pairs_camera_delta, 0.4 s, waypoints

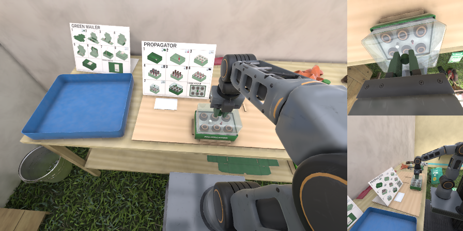R 170 -14 539, 1 59 81, 100 4 -4, 19. Base. Camera 553, 0 -59 -81

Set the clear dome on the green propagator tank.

position x=+0 y=+5 z=+7 grip=-6
